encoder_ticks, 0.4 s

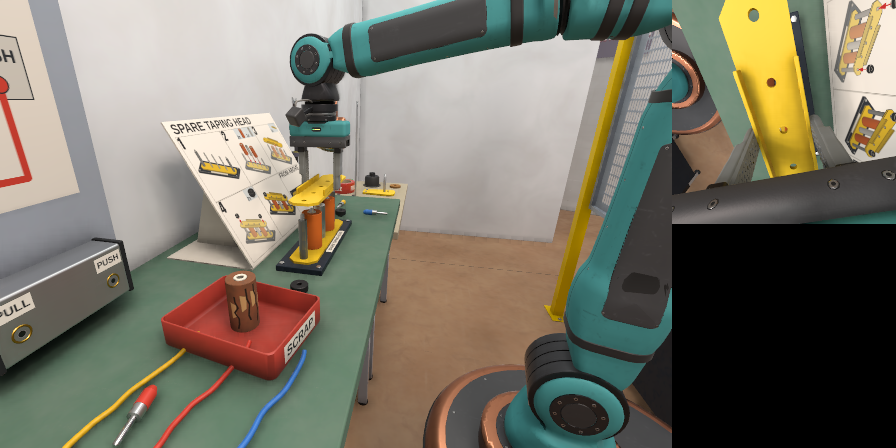R joints 13 -9 109 0 81 79, 549 -108 142, 0 1 -100, 100 -3 0, 56. Camera 377 552 303, 19 -92 -35, -98 -21 0
2192,1944,3285,2052,2965,2948,56

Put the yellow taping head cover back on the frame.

2200,1954,3295,2049,2942,2941,46
